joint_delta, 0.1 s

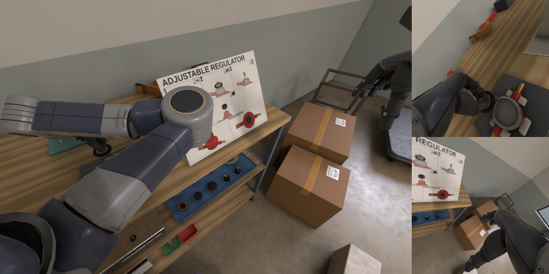R joints 47 96 -37 93 71 -115 34, 481 -257 291, 0 0 -100, 100 0 0, 96, tips 15 -12 123, 21 106 124, 4 106 125, -13 107 122, -28 104 102. L joints -17 99 84 115 -64 -83 -79, 408 425 92, 1 1 -100, -93 -37 -1, 0, tips 15 -39 124, 23 -52 125, 6 -56 125, -10 -42 58, -22 -41 53. Torso joints 490. Base. Head 12 44. Camera 114 16 495, 70 15 -70, 21 -98 0

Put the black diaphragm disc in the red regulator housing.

L496498500503498498501499t499493498i499501500m500505497r500500500l500500501 B500500500
